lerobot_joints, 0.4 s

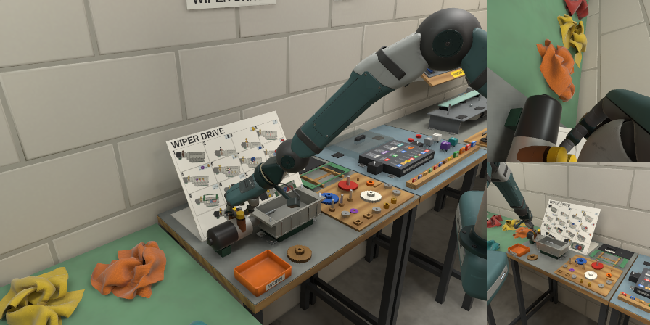R joints -91 49 90 -5 -44, 66 686 964, 41 28 -87, -56 83 0, 7, tips 15 31 124, 15 62 125, 7 44 63. Torso joints 721. Base. Camera -648 315 1472, 82 40 -41, 43 -90 -4
{"j1.pos": -90.6, "j2.pos": 49.4, "j3.pos": 89.9, "j4.pos": -5.3, "j5.pos": -43.7, "grip.pos": 8, "thumb_x.pos": 15.4, "thumb_y.pos": 30.8, "thumb_z.pos": 124.1, "index_x.pos": 15.3, "index_y.pos": 62.2, "index_z.pos": 125.3, "middle_x.pos": 6.8, "middle_y.pos": 44.0, "middle_z.pos": 63.1, "t1.pos": 720.9, "forward.pos": 0.0, "left.pos": 0.0, "turn_left.pos": 0.0}

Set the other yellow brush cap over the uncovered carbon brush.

{"j1.pos": -90.6, "j2.pos": 50.0, "j3.pos": 89.7, "j4.pos": -5.6, "j5.pos": -43.7, "grip.pos": 0, "thumb_x.pos": 17.2, "thumb_y.pos": 45.9, "thumb_z.pos": 120.1, "index_x.pos": 17.6, "index_y.pos": 48.1, "index_z.pos": 120.0, "middle_x.pos": 6.8, "middle_y.pos": 44.0, "middle_z.pos": 63.0, "t1.pos": 720.9, "forward.pos": 0.2, "left.pos": 0.0, "turn_left.pos": 0.0}
